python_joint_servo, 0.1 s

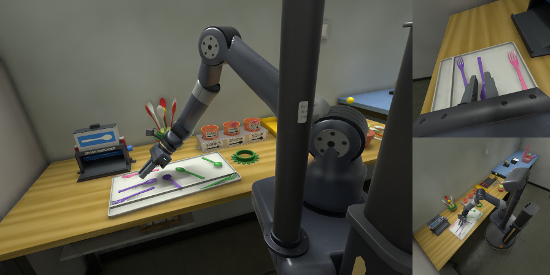R joints -51 60 80 84 43 -127, 313 549 52, -26 75 -61, 94 34 1, 17. Torso joints 468. Base. Camera -375 298 468, 92 0 -39, -4 -99 -9
arm.servo_j([-0.886, 1.045, 1.401, 1.465, 0.749, -2.217])
arm.gripper.move(0.017)
torso.move(0.468)
base.move(0.000, 0.000, 0.000)

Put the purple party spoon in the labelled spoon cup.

arm.servo_j([-0.900, 1.083, 1.378, 1.491, 0.739, -2.238])
